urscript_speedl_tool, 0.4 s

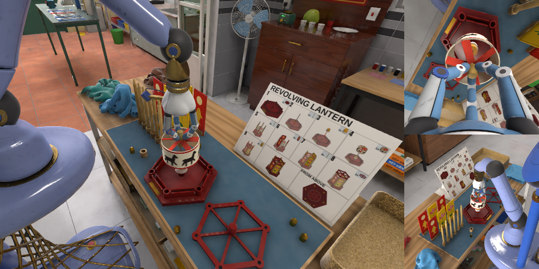R -52 392 497, 0 100 0, 66 0 75, 12, tips 0 -12 146, 13 8 146, -13 8 146. Base. Camera 1396, 2 62 79, 100 -4 0

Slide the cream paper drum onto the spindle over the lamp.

speedl(in_tool([0.000, 0.000, 0.000, 0.00, 0.00, 0.00]), a=5)
rq_move(225)
set_thumb([0.000, -0.036, 0.014])
set_index([0.042, 0.025, 0.022])
set_middle([-0.042, 0.028, 0.023])
set_base([0.000, 0.000, 0.000])
